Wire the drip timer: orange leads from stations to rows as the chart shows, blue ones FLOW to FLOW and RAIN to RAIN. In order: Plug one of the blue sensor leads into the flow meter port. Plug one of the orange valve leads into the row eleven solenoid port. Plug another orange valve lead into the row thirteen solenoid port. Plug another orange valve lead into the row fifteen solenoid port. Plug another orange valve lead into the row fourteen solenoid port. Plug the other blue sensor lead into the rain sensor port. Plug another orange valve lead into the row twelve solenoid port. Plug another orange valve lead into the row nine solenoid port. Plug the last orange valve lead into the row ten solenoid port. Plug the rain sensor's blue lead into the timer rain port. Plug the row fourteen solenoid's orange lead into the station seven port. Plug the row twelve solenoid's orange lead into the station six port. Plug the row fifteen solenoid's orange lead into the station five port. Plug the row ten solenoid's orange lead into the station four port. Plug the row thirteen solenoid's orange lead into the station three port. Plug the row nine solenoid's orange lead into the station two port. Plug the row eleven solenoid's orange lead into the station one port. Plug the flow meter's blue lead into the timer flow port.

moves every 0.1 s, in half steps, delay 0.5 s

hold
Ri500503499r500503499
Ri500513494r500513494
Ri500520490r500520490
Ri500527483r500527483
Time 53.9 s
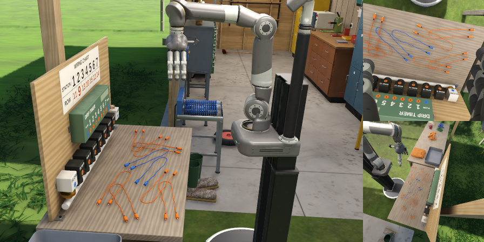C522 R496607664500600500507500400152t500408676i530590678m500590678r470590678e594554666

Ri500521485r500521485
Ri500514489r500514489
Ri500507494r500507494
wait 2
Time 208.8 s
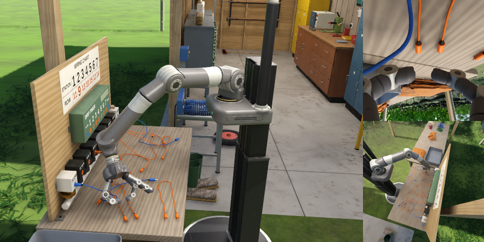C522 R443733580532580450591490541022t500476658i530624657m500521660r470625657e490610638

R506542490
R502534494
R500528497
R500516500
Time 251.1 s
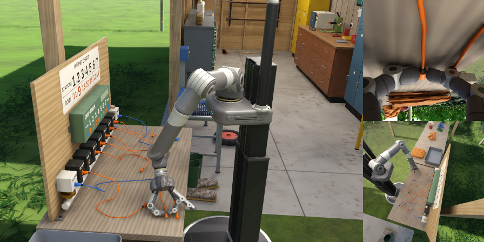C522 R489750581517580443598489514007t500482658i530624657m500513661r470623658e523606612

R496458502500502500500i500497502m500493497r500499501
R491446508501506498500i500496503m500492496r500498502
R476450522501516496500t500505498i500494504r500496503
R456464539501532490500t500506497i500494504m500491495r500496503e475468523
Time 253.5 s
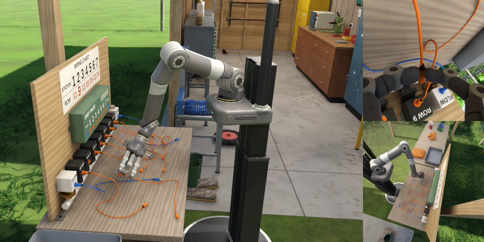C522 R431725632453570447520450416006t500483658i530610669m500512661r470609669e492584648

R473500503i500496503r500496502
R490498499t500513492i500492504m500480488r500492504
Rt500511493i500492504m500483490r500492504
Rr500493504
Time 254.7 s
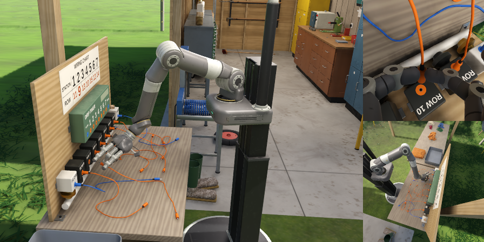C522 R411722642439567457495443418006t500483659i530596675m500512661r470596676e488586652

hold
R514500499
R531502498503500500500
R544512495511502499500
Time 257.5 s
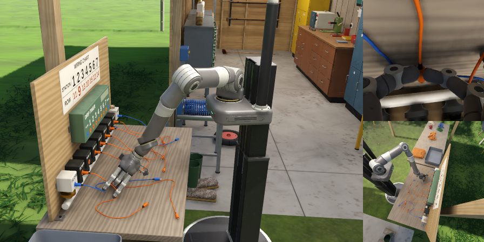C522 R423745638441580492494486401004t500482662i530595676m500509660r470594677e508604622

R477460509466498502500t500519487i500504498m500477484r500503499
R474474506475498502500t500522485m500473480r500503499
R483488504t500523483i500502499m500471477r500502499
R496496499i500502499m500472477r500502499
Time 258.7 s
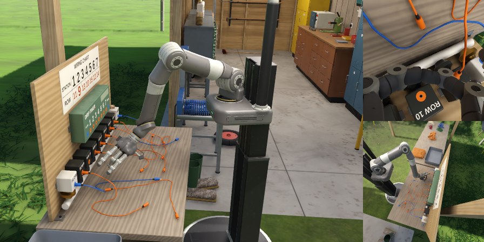C522 R417725641439569462496449414000t500487659i530590678m500504658r470590678e492586647

R513516479524476500500i500510492r500511492
R513514479527476502500t500498500m500502500r500508494
R514514481526476504500t500500501m500499500r500506495
R514514481523476504500t500501501
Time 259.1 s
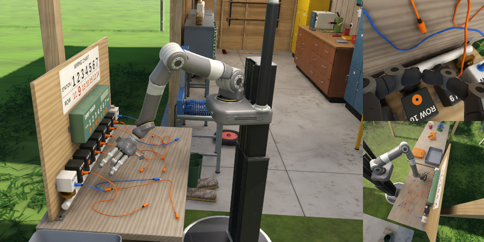C522 R418726639441572463502456410006t500482657i530610668m500512657r470609669e493586645

R512514484522478506500
R509510487516484506500
R506506490510488504500t500501500
R502502494506494502500
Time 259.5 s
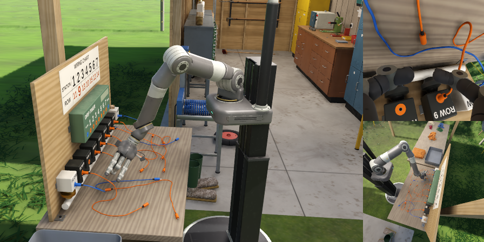C522 R421730635447578467522475406027t500474657i530625657m500524660r470623658e499589636

R500502500t500501500m500499501
hold
Rm500499500
hold
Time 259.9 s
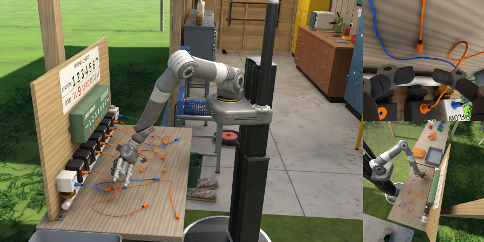C522 R423732632449580470535487407025t500475658i530625657m500523660r470625657e503591631

R496508499
R490520496500502500500
R484536494500504500500
R478548489500506500500e493552486
R481550491500506500500e493556486
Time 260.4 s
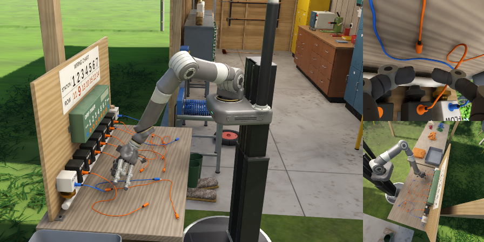C522 R423733631449580470537489408023t500476658i530625657m500522660r470625657e504592629

R488544495e495544490
R494536498e494538495
R500532500e494532498
R500520500e500516497
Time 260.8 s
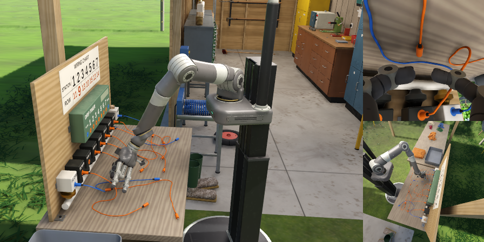C522 R421739630448581471535489407023t500476658i530625657m500522660r470625657e502600628

R500508500500502500500e503506497
Re501502498
R501502498500500500500
Rt500501500m500498500
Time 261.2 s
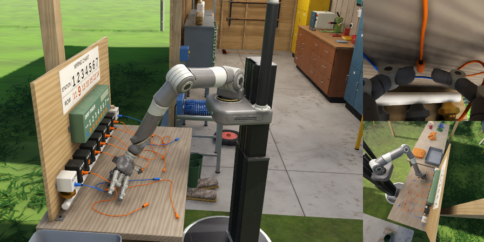C522 R418747629448581473533489406023t500476658i530625657m500522660r470625657e501607627

Rt500504500m500495500
hold
Rt500504500m500495500
Rt500503500m500495500
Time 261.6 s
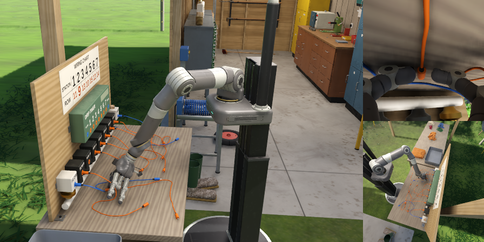C522 R418750629447581473532490406022t500476658i530625657m500522660r470625657e501609626

Rt500503500m500495500
R500500500t500503500m500495500
Rt500504500m500495500
Rt500504498i500499501m500491495r500498502
Rt500507496i500496503m500487492r500495505
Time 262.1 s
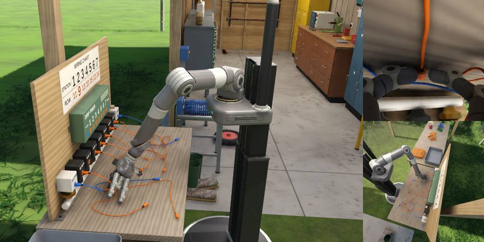C522 R418750629447581473532490406014t500480657i530625657m500517660r470625657e501609626

Rt500508496i500495505m500486492r500493506
Ri500494505m500486492r500493506
Rt500509495i500492506m500485491r500494505
R500490500t500510495i500492506m500484491r500493505
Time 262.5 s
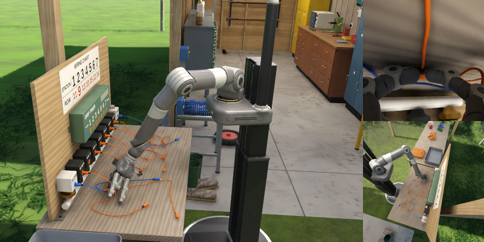C522 R418750629447581473532490406007t500482658i530625657m500513661r470625657e501609626

R499476502t500510494i500492506m500483490r500496503
R499458502499502502500t500511494i500492506
R500444503496504499500i500492505m500482489r500496502
R501444511490508496500i500492505r500494504
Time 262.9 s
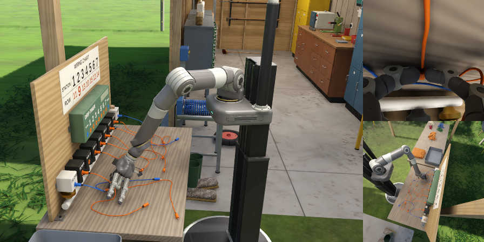C522 R418750629447581473532489406006t500482658i530621661m500512660r470618663e501609626

R500454518481514494500t500512493i500493504m500481488r500493505
R500464524476518495500i500493504m500480487r500492505
R499468526474520493500i500494503r500496502
R503470524473520495500t500513492i500495503m500479486
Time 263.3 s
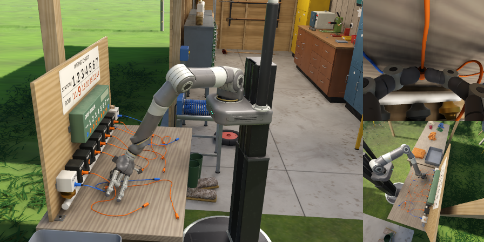C522 R418745629447580473532489406006t500482658i530612667m500512661r470613666e502604627

R502470525473520498500i500495502m500480487r500498501
R502472525473520498500t500514491m500477485r500495502
R500472524473520498500t500515491m500477484
R490474523474518499500i500501500m500476484
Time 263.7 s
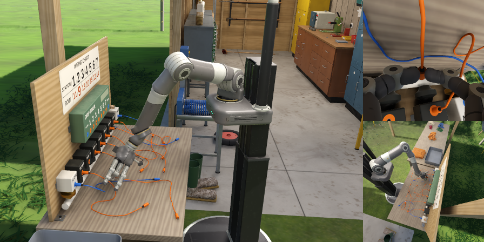C522 R418734633446578468522476405006t500482658i530603672m500512661r470606672e498593635

R477478520479514500500t500516490i500503499m500475483
R470488514487510499500r500501500
R468494507494504500500i500500499r500499500
R477498502t500513492i500496501m500480487r500495502
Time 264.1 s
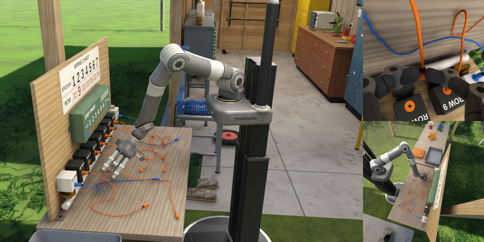C522 R419727638443572461506457410006t500482658i530597675m500512661r470601673e493587645

R492500501t500511494i500496502m500482489
hold
hold
R488494505500500497500
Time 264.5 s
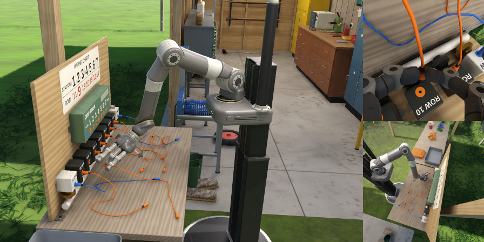C522 R414722642438566457495443418006t500483658i530598675m500512661r470599674e488585654

R474490509e496494510
R464488511498502496500t500512493m500481488e495496512
R462490510500502494500t500511494m500482489
R465492507
